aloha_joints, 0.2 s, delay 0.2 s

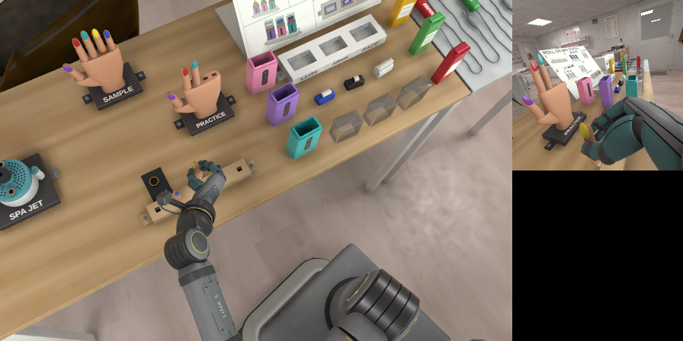R joints -96 94 -95 117 49 47 115, 504 51 117, 80 -16 -58, -19 -98 0, 12, tips 13 25 104, 18 49 106, 3 49 105. Torso joints 496. Base. Camera 177 239 1061, 24 -27 -93, -69 -73 3
[-1.675, 1.640, -1.657, 2.040, 0.861, 0.816, 2.013, 0.15, 0.013, 0.025, 0.104, 0.018, 0.049, 0.106, 0.003, 0.049, 0.105, 0.496, 0.000, 0.000, 0.000]

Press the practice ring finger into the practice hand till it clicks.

[-1.620, 1.081, -1.615, 2.230, 1.007, 0.232, 1.314, 0.00, 0.013, 0.029, 0.104, 0.018, 0.047, 0.106, 0.003, 0.048, 0.105, 0.496, 0.000, 0.000, 0.000]
